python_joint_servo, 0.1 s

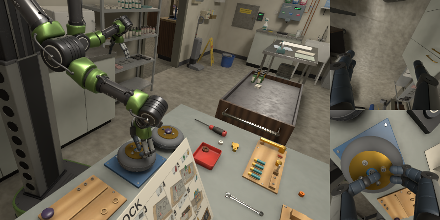R joints 6 35 41 23 -106 35, 612 -232 81, 6 -1 -100, 76 -65 5, 18, tips 0 -18 130, 12 17 130, -12 16 130. L joints 63 -8 118 -43 -111 -86, 166 549 194, 4 13 -99, -98 17 -1, 126, tips 0 75 145, 12 -74 147, -12 -74 147. Torso joints 845. Base. Camera 781 -837 648, -14 85 -50, 97 23 12
right.servo_j([0.098, 0.618, 0.723, 0.395, -1.856, 0.609])
right.gripper.move(0.018)
right.move_thumb(0.000, -0.018, 0.130)
right.move_index(0.012, 0.017, 0.130)
right.move_middle(-0.012, 0.016, 0.130)
left.servo_j([1.102, -0.133, 2.067, -0.745, -1.929, -1.497])
left.gripper.move(0.126)
left.move_thumb(0.000, 0.075, 0.145)
left.move_index(0.012, -0.074, 0.147)
left.move_middle(-0.012, -0.074, 0.147)
torso.move(0.845)
base.move(0.000, 0.000, 0.000)

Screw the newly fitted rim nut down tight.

right.servo_j([0.025, 0.704, 0.573, 0.027, -1.903, 0.035])
right.move_thumb(0.000, -0.018, 0.129)
